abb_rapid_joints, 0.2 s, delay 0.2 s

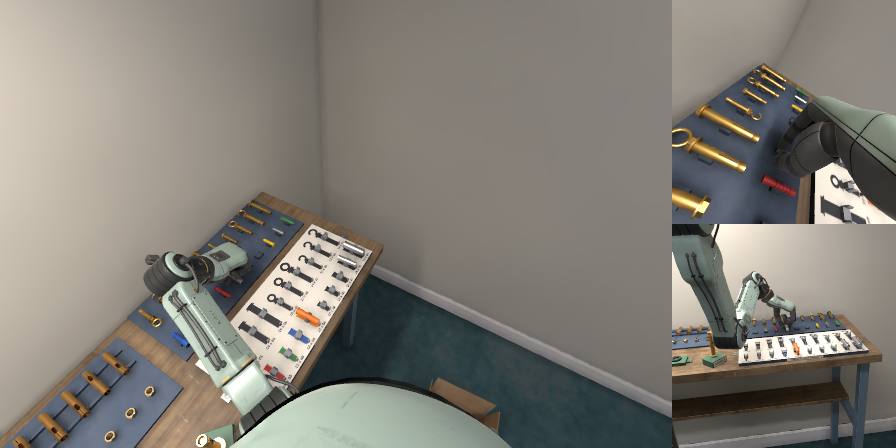R joints -59 19 94 -37 -95 68, 478 426 33, 8 8 -99, 96 -29 5, 2, tips 19 42 149, 21 72 150, 8 53 89, -13 48 80. Torso joints 663. Base. Camera 105 21 790, 63 18 -76, 27 -96 0
MoveAbsJ [-58.7,18.9,94.1,-36.9,-94.5,68.2], vmax, fine, tool0;
g_MoveTo 1.7;
Set_thumb [19.4,41.6,148.8];
Set_index [21.1,72.0,150.4];
Set_middle [8.2,52.9,89.4];
Set_ring [-13.4,48.0,80.0];
Set_torso [662.5];
Set_base [0.0,0.0,0.0];

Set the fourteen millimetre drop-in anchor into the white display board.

MoveAbsJ [-58.6,18.9,94.4,-36.9,-94.7,68.0], vmax, fine, tool0;
g_MoveTo 0.0;
Set_thumb [20.6,52.2,145.1];
Set_index [22.7,62.6,146.6];
Set_middle [8.2,52.3,84.0];
Set_ring [-13.4,48.1,74.6];
